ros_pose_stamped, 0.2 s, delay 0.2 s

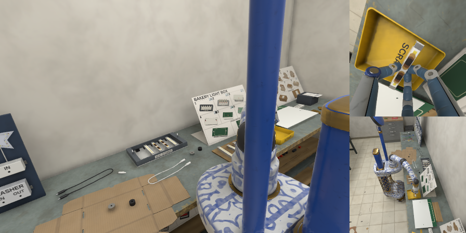R 381 -533 65, 0 0 -100, 100 6 0, 10, tips 0 -24 147, 7 3 146, -6 3 146. Base. Camera -280 452 594, 82 -44 -36, -51 -86 -10
pose: {position: {x: 0.3813, y: -0.5335, z: 0.0645}, orientation: {x: 0.685, y: 0.728, z: -0.001, w: 0.002}}
gripper: {position: 0.0097}
thumb: {thumb_x: 0.0000, thumb_y: -0.0237, thumb_z: 0.1465}
index: {index_x: 0.0068, index_y: 0.0034, index_z: 0.1461}
middle: {middle_x: -0.0064, middle_y: 0.0034, middle_z: 0.1464}
base: {forward: 0.0000, left: 0.0000, turn_left: 0.000}

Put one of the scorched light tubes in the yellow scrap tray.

pose: {position: {x: 0.3879, y: -0.5339, z: 0.0613}, orientation: {x: 0.682, y: 0.732, z: -0.011, w: 0.005}}
gripper: {position: 0.0000}
thumb: {thumb_x: 0.0000, thumb_y: -0.0126, thumb_z: 0.1417}
index: {index_x: 0.0022, index_y: -0.0033, index_z: 0.1425}
middle: {middle_x: -0.0007, middle_y: -0.0048, middle_z: 0.1414}
